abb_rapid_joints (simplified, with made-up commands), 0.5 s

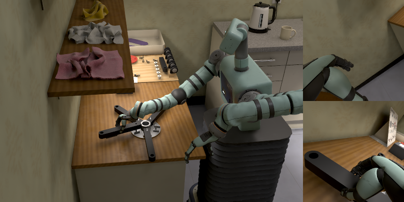R joints 62 0 -24 60 20 -115 146, 654 -60 59, 36 14 -92, 37 -93 0, 28, tips 13 18 105, 18 59 105, 3 59 105. L joints 63 142 -57 125 -81 51 -172, 361 470 311, 0 0 -100, -98 -18 0, 81, tips 13 10 103, 18 -89 104, 3 -90 105. Torso joints 213. Base. Camera 630 1348 1123, -9 -84 -54, -99 11 0
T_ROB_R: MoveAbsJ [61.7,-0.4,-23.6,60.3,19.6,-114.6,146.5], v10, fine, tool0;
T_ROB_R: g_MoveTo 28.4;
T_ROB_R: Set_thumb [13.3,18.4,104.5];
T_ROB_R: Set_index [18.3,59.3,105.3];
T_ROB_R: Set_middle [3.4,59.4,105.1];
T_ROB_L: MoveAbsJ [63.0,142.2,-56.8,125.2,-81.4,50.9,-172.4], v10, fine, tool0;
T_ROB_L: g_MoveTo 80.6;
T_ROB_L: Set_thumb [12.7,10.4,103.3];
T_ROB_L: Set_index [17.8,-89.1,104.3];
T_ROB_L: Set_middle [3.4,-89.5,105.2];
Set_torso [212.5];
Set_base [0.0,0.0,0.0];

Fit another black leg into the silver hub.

T_ROB_R: MoveAbsJ [61.3,-0.4,-23.8,60.4,19.5,-114.3,146.5], v10, fine, tool0;
T_ROB_R: g_MoveTo 13.6;
T_ROB_R: Set_thumb [13.4,41.4,97.5];
T_ROB_R: Set_index [17.1,44.5,101.3];
T_ROB_R: Set_middle [3.8,51.6,102.9];
T_ROB_L: MoveAbsJ [63.1,142.3,-56.9,125.3,-81.4,50.9,-172.4], v10, fine, tool0;
T_ROB_L: Set_thumb [12.7,10.3,103.3];
T_ROB_L: Set_index [17.8,-89.0,104.3];
T_ROB_L: Set_middle [3.4,-89.5,105.3];
Set_base [0.0,0.2,0.0];
